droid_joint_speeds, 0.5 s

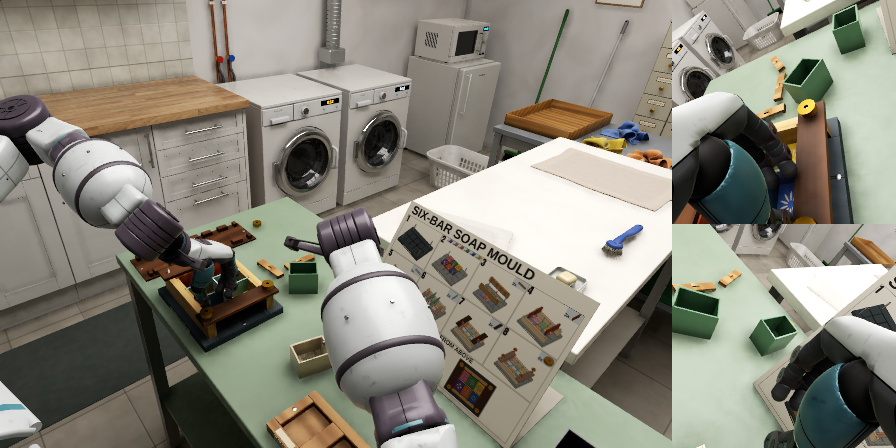R joints 129 69 -74 116 77 -75 36, 722 -310 133, 0 0 -100, 98 21 0, 31, tips 21 32 153, 33 83 155, 9 84 154. L joints 150 27 -98 129 72 -92 109, 600 -44 93, 0 0 -100, -99 -14 0, 28, tips 12 -34 152, 34 -82 154, 9 -82 154. Torso joints 260. Base. Camera 116 -647 728, 72 46 -52, 56 -83 4

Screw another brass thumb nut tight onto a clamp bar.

[0.00, 0.00, 0.00, 0.00, 0.00, -0.01, 0.01, 0.74, 0.000, 0.000, 0.000, 0.000, 0.000, 0.000, 0.000, 0.000, 0.000, 0.02, -0.10, 0.02, 0.02, 0.04, -0.04, 0.11, 0.78, 0.015, 0.005, 0.003, 0.000, 0.000, 0.000, 0.000, 0.000, 0.000, 0.000, 0.001, 0.000, -0.001]
